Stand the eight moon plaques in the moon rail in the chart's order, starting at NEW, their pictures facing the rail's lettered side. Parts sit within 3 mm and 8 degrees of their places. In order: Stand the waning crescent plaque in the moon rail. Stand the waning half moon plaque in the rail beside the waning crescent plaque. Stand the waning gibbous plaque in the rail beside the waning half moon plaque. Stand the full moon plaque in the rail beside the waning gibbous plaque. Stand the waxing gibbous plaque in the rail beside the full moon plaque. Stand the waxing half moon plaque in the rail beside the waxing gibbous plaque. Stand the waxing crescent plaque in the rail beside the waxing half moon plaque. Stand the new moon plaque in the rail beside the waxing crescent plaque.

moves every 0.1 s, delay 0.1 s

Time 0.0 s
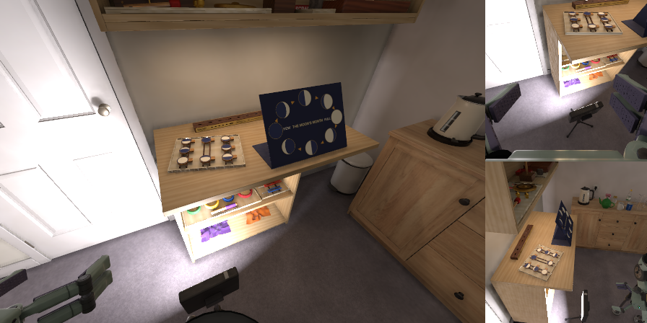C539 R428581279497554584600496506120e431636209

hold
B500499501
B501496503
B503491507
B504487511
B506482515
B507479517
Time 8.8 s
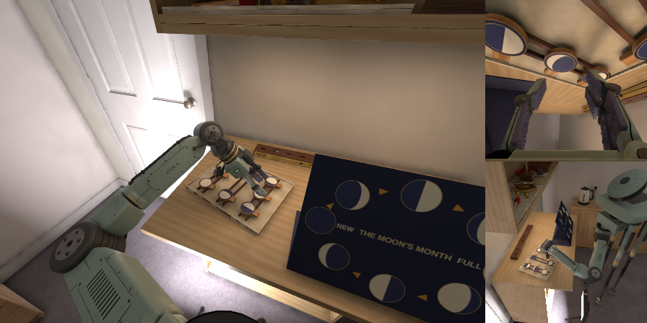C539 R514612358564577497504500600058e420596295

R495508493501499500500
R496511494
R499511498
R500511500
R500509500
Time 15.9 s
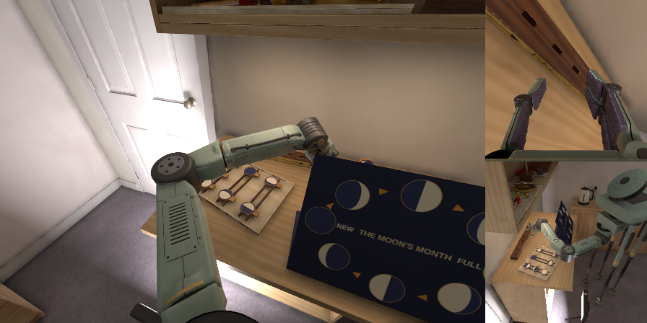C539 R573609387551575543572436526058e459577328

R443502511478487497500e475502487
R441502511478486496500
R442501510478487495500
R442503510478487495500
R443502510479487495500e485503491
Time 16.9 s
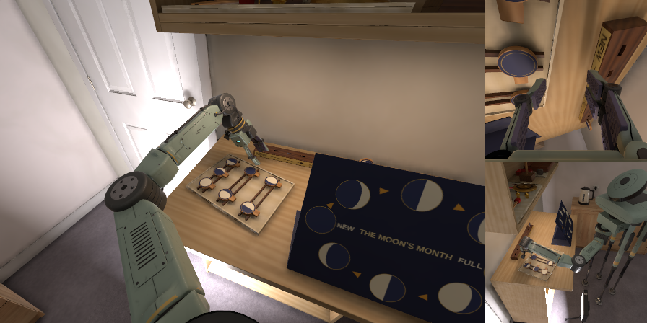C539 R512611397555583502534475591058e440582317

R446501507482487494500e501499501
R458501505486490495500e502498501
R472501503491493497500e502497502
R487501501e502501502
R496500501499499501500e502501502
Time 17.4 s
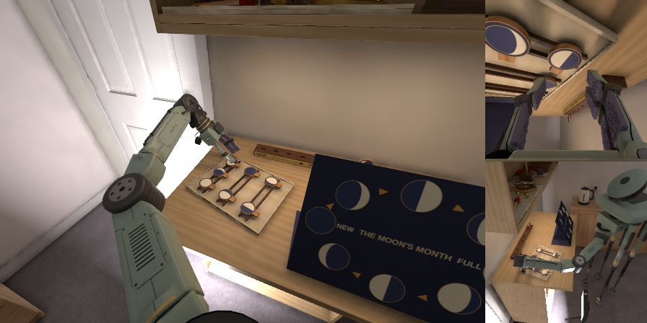C539 R487612400564576492514499599058e439582317

Re501498502
hold
R500500500500500500500
R500502500
R500511500
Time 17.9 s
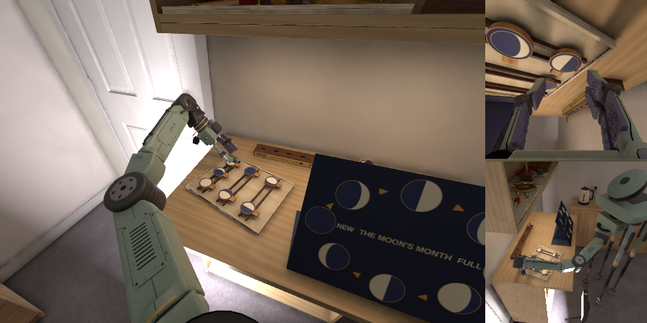C539 R486611400564577492513500599058e440582317

R500519499
R500518499
R500512500
R500506500
R500503500500500500460
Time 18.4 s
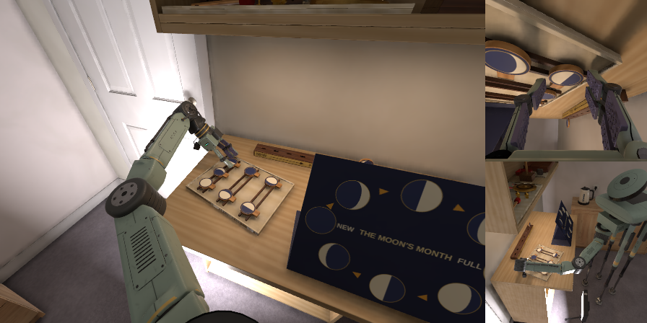C539 R486618400564577492513500599058e439586316

R500501500500500500460
R500500500500500500460
R500500500500500500460
R500500500500500500490
R500500500500500500490
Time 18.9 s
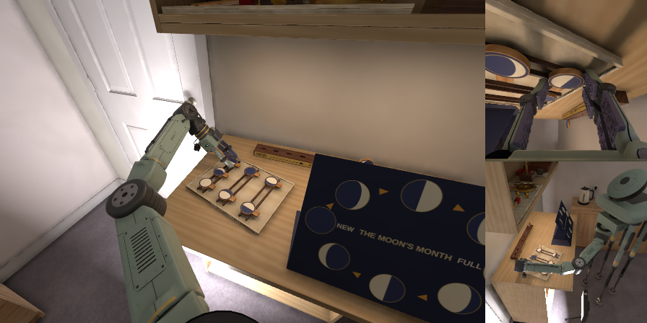C539 R486619400564577492513500599049e439586316

R500500500500500500490
hold
R500499500
R500493500
R502485500501500500500
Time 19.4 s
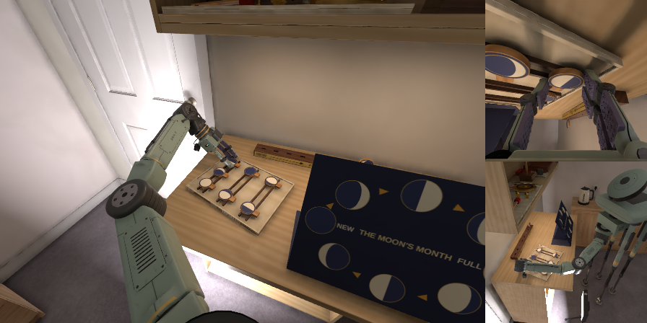C539 R486619400564577492513500599048e439586316

R510473500505503502500e499485499
R520466498511506504500e496481498
R538470497517511506500e497485497
R552481496522514507500e499489500
R560489496524516508500
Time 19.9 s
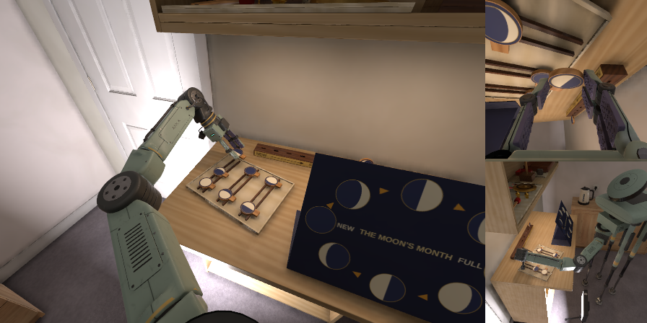C539 R495606400559581498522486597048e438579316

R562495495524516508500
R562498495524516508500e509497506
R561500495523515507500e511494507
R561501494523515507500e515495510
R562502494524516506500e518496512
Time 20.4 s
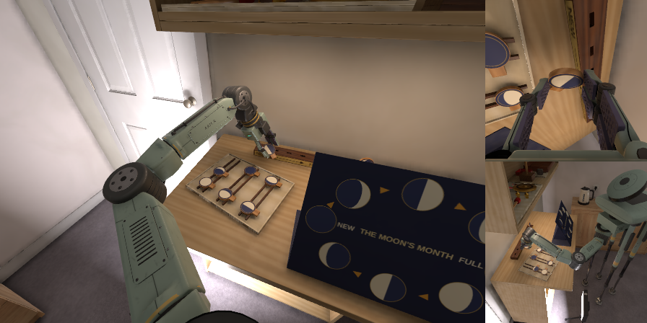C539 R524602397549585517550456575048e442575318

R563503494524516506500e521495513
R561504494523515506500e523495513
R562504493524515506500e526498514
R561505493524515506500e527498513
R563505493524516505500e533497514
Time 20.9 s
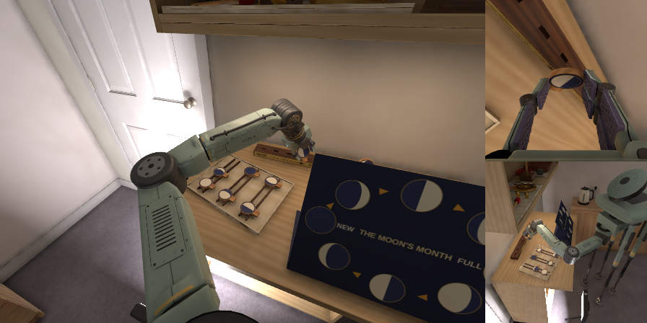C539 R561605393547578541574440530048e454574325

R562505493524516505500
R561504493524515505500
R558504493523514505500
R546504494518512504500
R530503496512508502500
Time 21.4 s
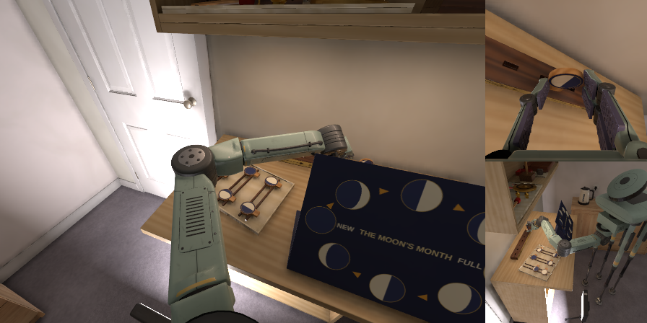C539 R594607389555561557581445481048e473573332

R514501499506504501500
hold
hold
hold
hold
R500503501501499500500
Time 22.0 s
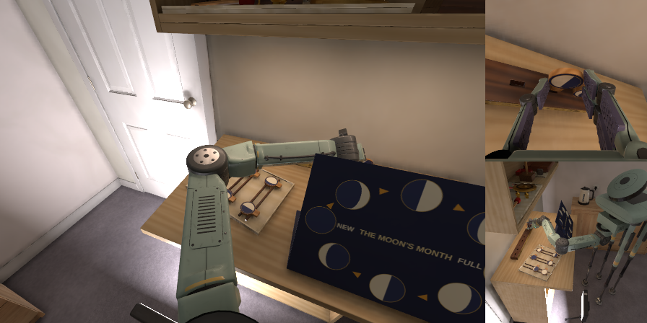C539 R602607388558556560581450469048e478574333

R499506501
R499507500
R499505500
R500505500
R500506500e500500500
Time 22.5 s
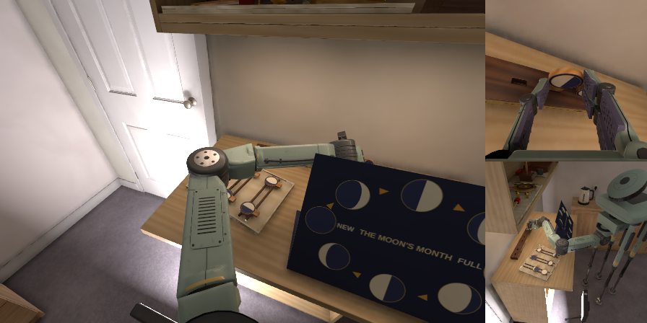C539 R602610388557555561581450469048e478576333

hold
hold
hold
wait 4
R499501500
R499502500
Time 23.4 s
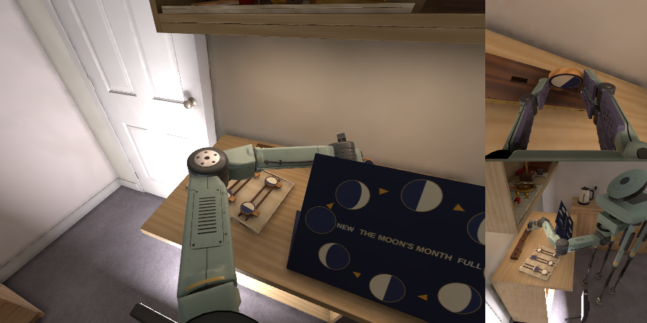C539 R602611388557555560581450469048e478576333

R499503500
R499503501500500500510
R499503501500500500506
hold
hold
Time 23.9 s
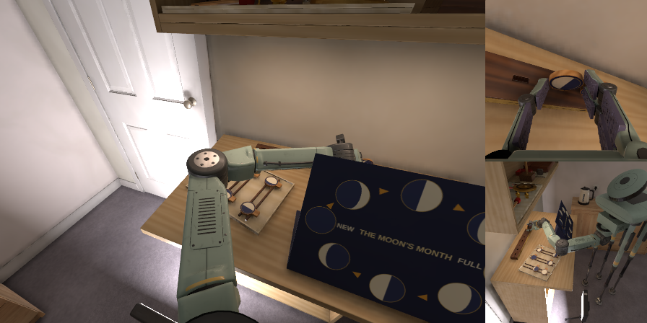C539 R602612388558555560581450469053e478577333

R500500499
R498497496
R495493493
R491489490
R485488488499499500504
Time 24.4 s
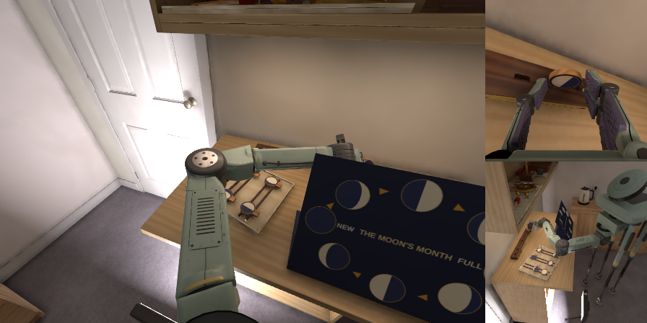C539 R601611387557555561581450469054e476576333

R473494489491495498500
R459500491483490497500
R448503491477487496500e464497488
R444504490475486495500e461499485
R442503489474485494500e459502482
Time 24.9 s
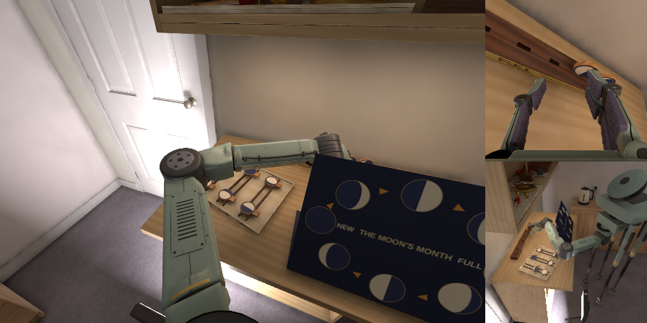C539 R586608382553563556581444486058e463574329

R440504488473484494500e458504479
R440503487474484495500
R441503486475485495500
R442502486476485494500e464510474
R442502486476485494500
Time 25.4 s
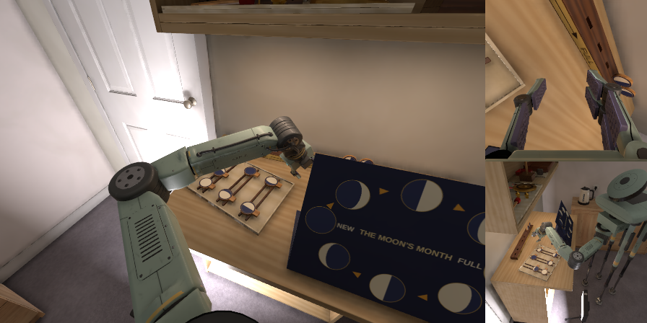C539 R552610374548581535570441540058e441577318

R443502485477485494500e468510472
R442502485477485494500
R441501485476485494500e473511469
R442501485477485493500e474509467
R442502484477485493500e477509468
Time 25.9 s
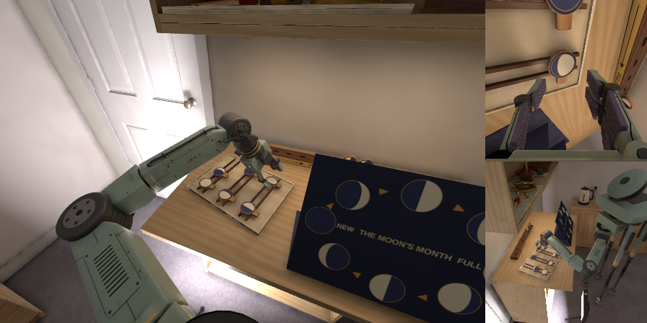C539 R521612366551585514547459578058e424584301

R441502484477485493500e479512467
R442499484478485493500e482508468
R445500484479486493500e485505471
R456502487483489494500
R471501492489493496500
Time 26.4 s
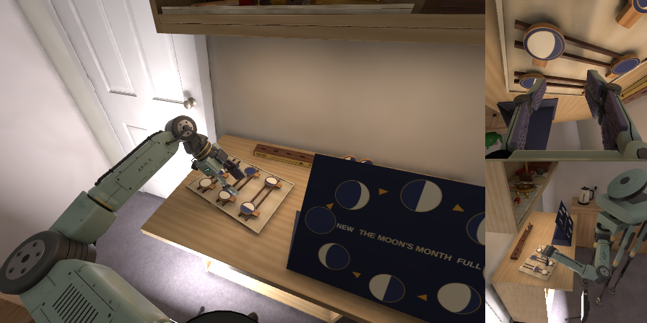C539 R491611358561579496519490598058e413588284

R486500496494497499500
hold
R500500500499500500500
hold
R500502500
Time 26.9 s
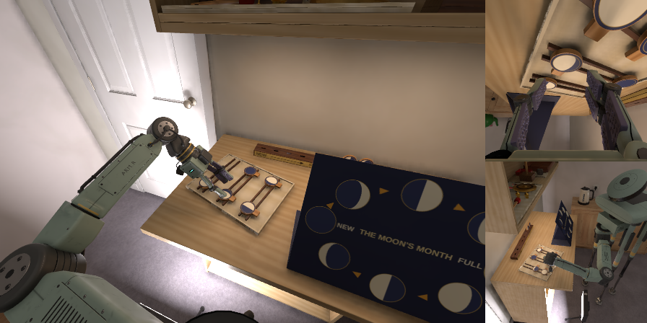C539 R483611356564577492513500599058e411589280

R500511501
R500519501e500506498
R500518501e500505498
R500511500e500505498
R500506500
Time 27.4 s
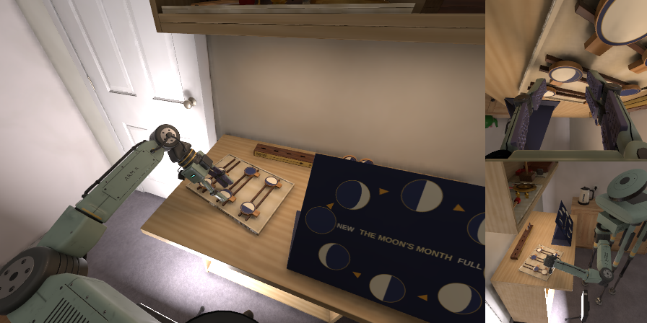C539 R483616356564576492513500599058e411592279

R500503500500500500460
R499501500500500500460
R500500500500500500460
R500500500500500500460
R500500500500500501490
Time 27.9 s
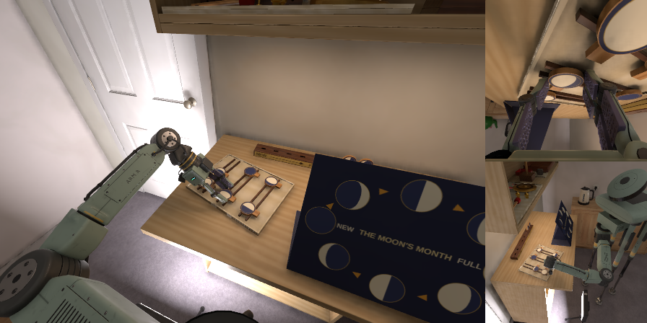C539 R483619356564576492513500599050e411593279

R500500500500500501490
R500500500500500500490
hold
R500499500
R500493500
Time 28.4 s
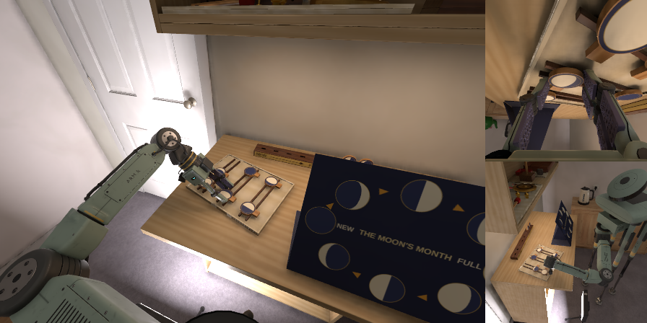C539 R483619356564576492513500599048e411593279

R501485501501500500500
R508474503506503501500
R518467506511507503500e503479512
R534470512518511506500e508478521
R547480518522514507500e512484526
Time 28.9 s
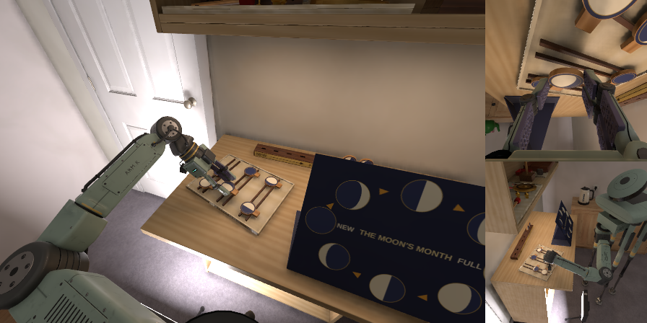C539 R485611357563578494516494599048e412588282

R553490521524515507500
R555495521525515506500e517491529
R557498521526516506500e520491530
R557500521526516507500e522493530
R556502521525515507500e526494531
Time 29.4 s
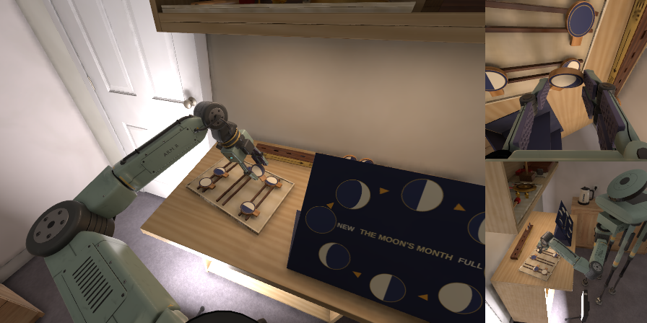C539 R514602368553584515546457578048e421580298

R556503520524515506500e527493529
R556503520524515506500e527494527
R557504520525515506500e530494527
R556504520524514506500
R557505520524514506500
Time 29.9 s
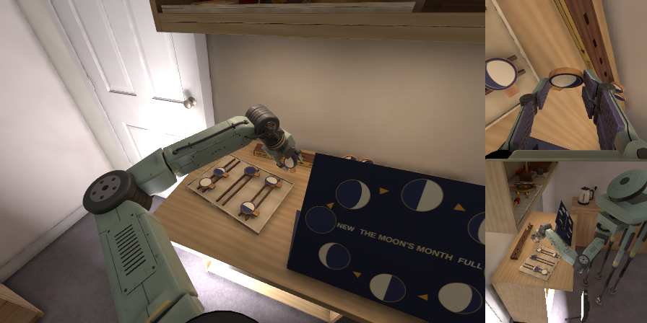C539 R544604378549579536570439538048e436576314

R555506520524514506500
R557506520525515506500e538501522
R557505520525515506500e539501520
R554505518524514506500e538502517
R543505514519511504500e530502512
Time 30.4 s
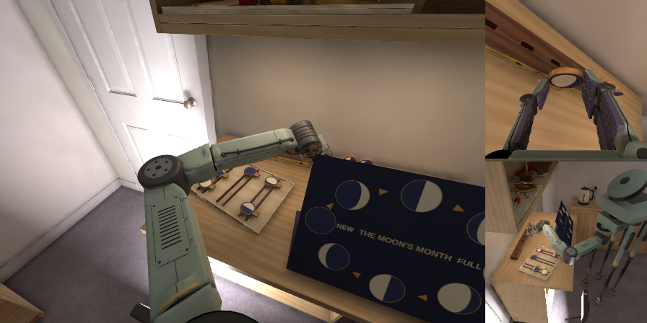C539 R574606389553565554581442490048e456576327

R528503509513507502500e519503507
R513501506507503501500e508503503
Re502503501
hold
R499500500500500500500
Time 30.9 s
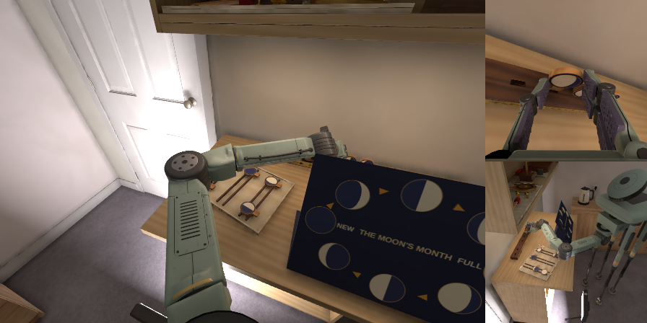C539 R588607393557556560581450469048e466577331

R500501500
R500503500
R500505500
R500505500
R500505500
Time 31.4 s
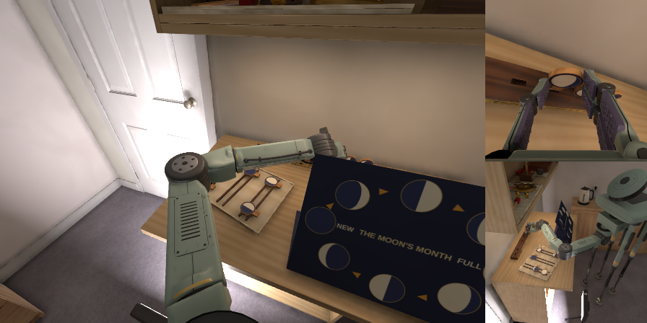C539 R588609393557556560581450469048e466578330

R500505500
R500505500
hold
R500501500
hold
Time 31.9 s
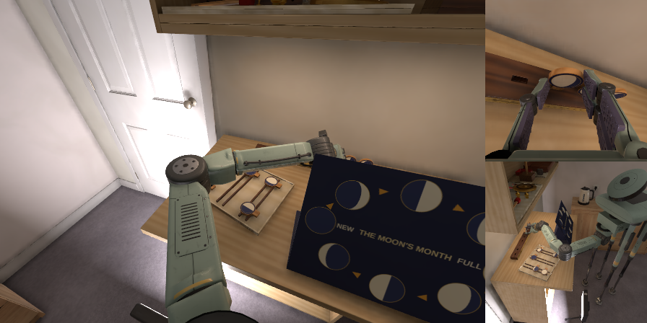C539 R588611393557556560581450469048e466580330

hold
R500502500
R500503500
R500503500
R500503500500500500510
R499502500500500500506
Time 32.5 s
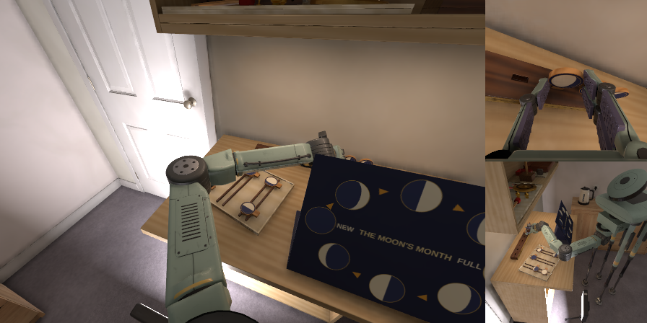C539 R588612393557556560581450469048e466580331

hold
hold
hold
R497498497
R494494494
R491489490
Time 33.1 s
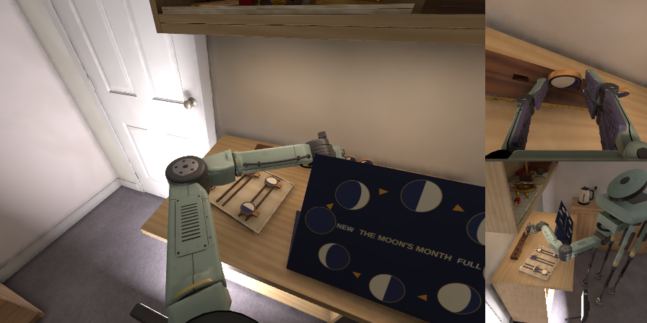C539 R588612392557556560581450469054e466580330

R486488488499499500504
R472492490492495499500
R458499493484490497500
R446502494478486495500
R441503493476485495500e463498480
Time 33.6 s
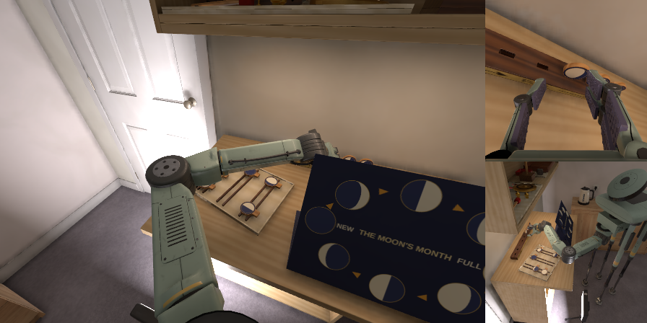C539 R578608388555559559582447477058e455578326

R438503493475485495500e462498477
R438503492475485495500e466500477
R437503492474484494500
R437502492474484494500
R437503491475484494500
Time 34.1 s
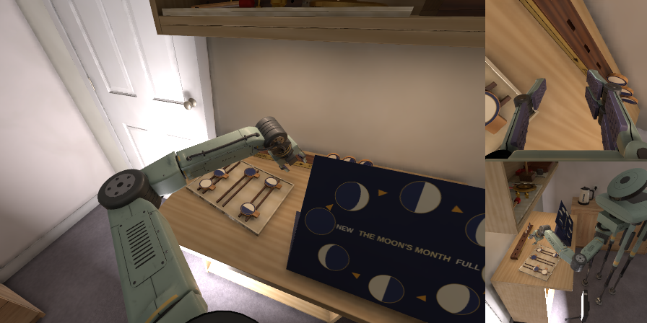C539 R543611383547578541574439529058e437579314

R439502491476485494500e475503476
R438502491476485494500e476501475
R438502490476485493500e480502477
R439502490476485493500
R439501490477485493500e485504480
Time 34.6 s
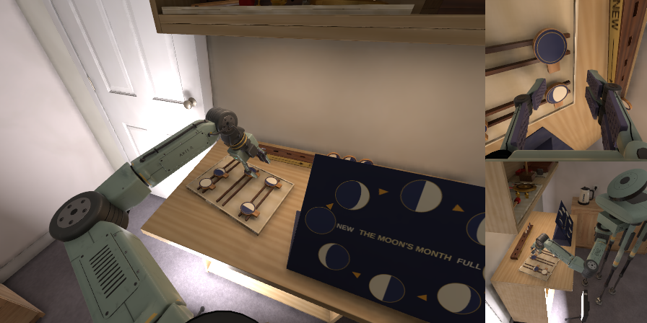C539 R510611378549585519553454571058e423581301

R439501490477485493500
R438501489477485493500e488504481
R440502489478485492500e490502484
R443502490479486493500e492499486
R455502492483489494500
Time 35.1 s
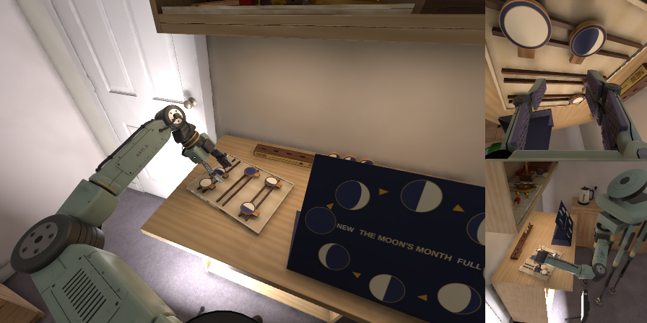C539 R481611373557582500528480594058e416584290

R470500495489493496500
R486500497495497499500
R495500499498499500500
hold
hold
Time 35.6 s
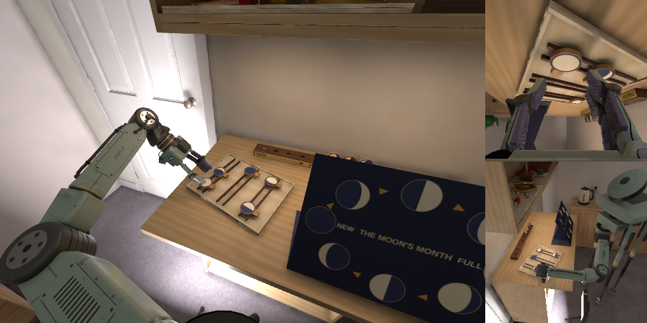C539 R464611370564576492513500599058e414584287

hold
hold
R500510500
R500520500500499500500
R500519500e499508498
R500512500e499502498
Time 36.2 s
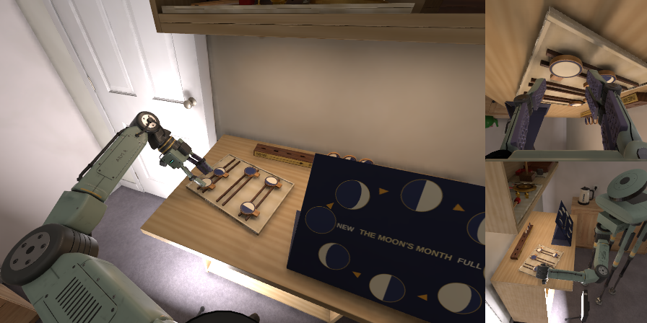C539 R464615370564576492512500599058e414587287

R500505500e500502500
R500503500500500500460e500501500
R500501500500500501460
R500500500500500501460
R500500500500500500460
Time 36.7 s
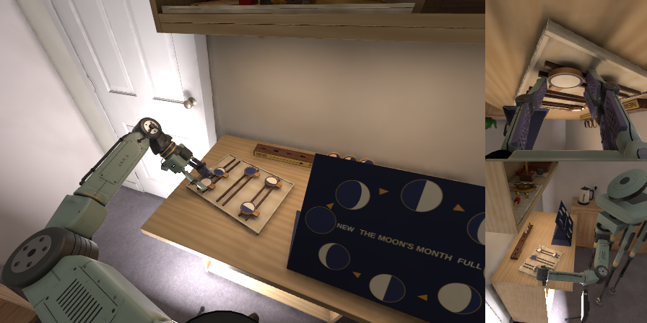C539 R464619370564576492512500599055e414588287

R500500500500500500490
R500500500500500500490
R500500500500500500490
hold
R500499500
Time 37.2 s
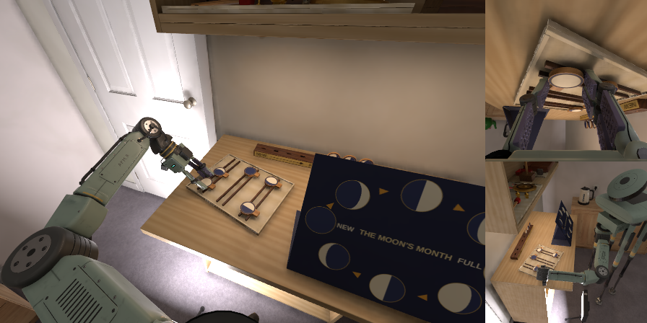C539 R464619370564577492512500599048e414588287

R500493500
R501485500501501500500
R508474502505503501500
R519465505511506503500e501482503
R535469510517510506500e503483508
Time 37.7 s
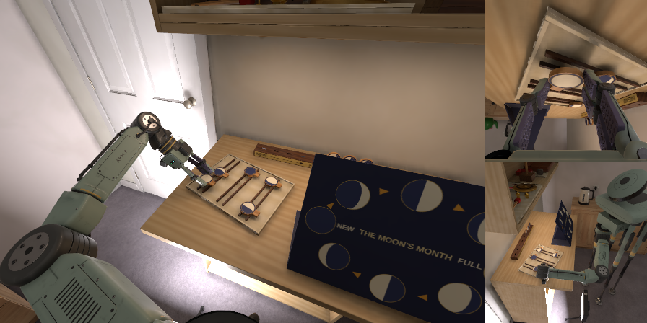C539 R465612370563577493514497599048e414585287

R549479513522514507500e507488513
R557489516525516507500
R558494516525516507500e511497517
R559498517525516507500e512497518
R558501516524515507500e515498521
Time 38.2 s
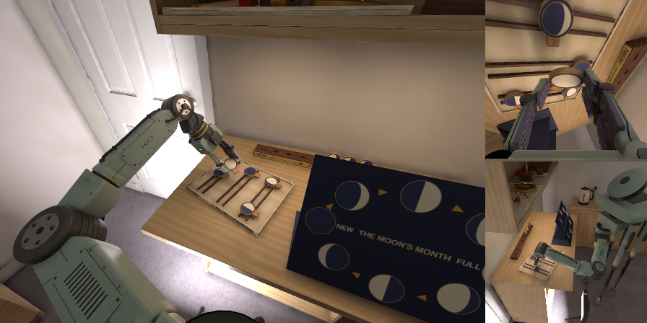C539 R490602377553584511540464584048e419579295

R560502516524515507500e516498521
R559504516524515506500e519500523
R561503516525516506500e520501523
R559504515524515506500e522499523
R559505515524514506500
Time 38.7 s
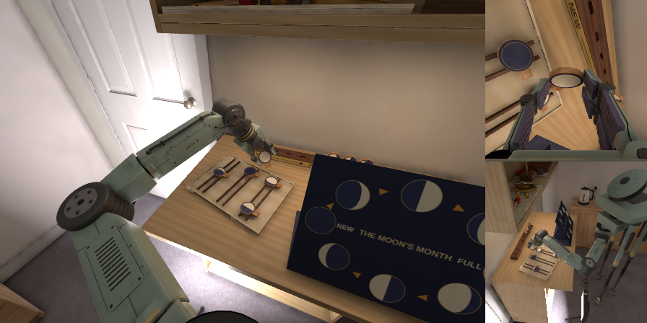C539 R522604386549581533566441547048e428578307

R560506515524515506500
R558506514524515506500e527502522
R561505514525515506500e531503523
R561505514525515506500e535503523
R558506514524515506500
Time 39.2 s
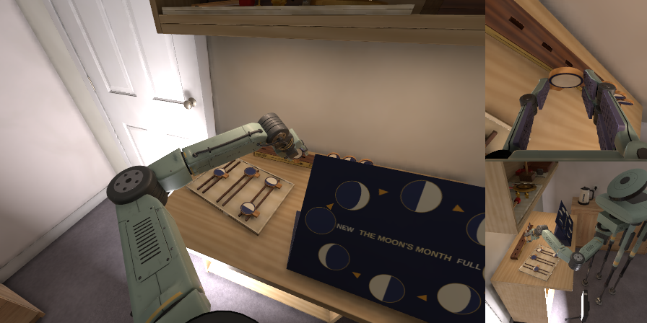C539 R554606393552568552580440500048e444579320

R545505511519511504500
R530502507513507502500
R513502504507504501500
R503502502
R500501501500500500500
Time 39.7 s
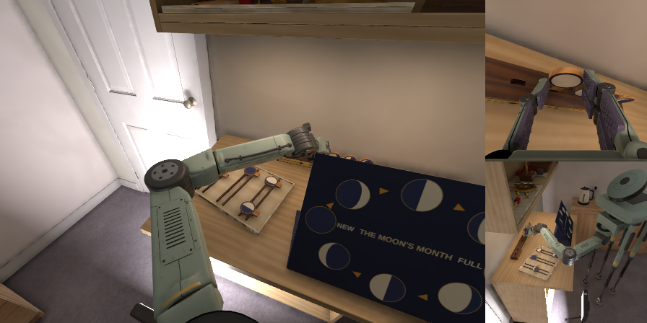C539 R575607398557556560581450469048e456580327

hold
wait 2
R499503500
R500505500
R500506500
R500505500
